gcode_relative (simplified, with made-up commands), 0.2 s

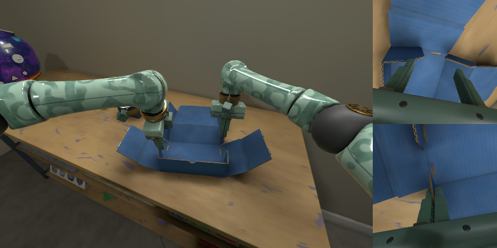R 621 -138 60, -23 4 -97, 9 100 2, 2. L 571 79 95, 27 -4 -96, 96 -9 27, 69. Base. Head 0 40. Camera 208 0 453, 77 0 -64, 0 -100 0

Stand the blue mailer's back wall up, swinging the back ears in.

T1 G91 G1 X-9.3 Y0.8 Z-0.7 A-1.1 B-10.0 C-0.1 S0.3
T2 G91 G1 X0.0 Y0.0 Z0.0 A0.0 B0.0 C0.0 S70.4
